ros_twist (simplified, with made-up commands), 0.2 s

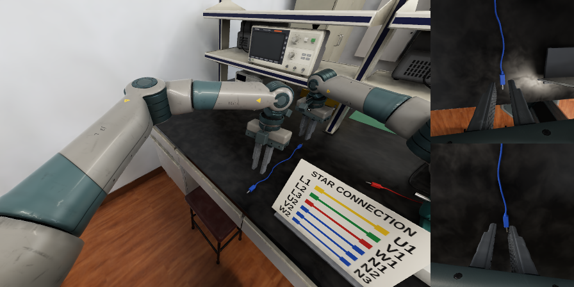R 781 -335 95, 10 -15 -98, 83 56 0, 23. L 542 -102 106, -14 3 -99, -59 -80 6, 23. Base. Camera 141 9 546, 76 9 -65, 12 -99 0

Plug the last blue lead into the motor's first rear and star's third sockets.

right_twist: {linear: {x: 0.040, y: -0.009, z: -0.084}, angular: {x: -0.20, y: -0.18, z: 0.64}}
right_gripper: {position: 0.023}
left_twist: {linear: {x: -0.035, y: 0.012, z: -0.108}, angular: {x: 0.18, y: 0.22, z: -0.27}}
left_gripper: {position: 0.023}
cmd_vel: {linear: {x: 0.000, y: 0.000}, angular: {z: 0.00}}
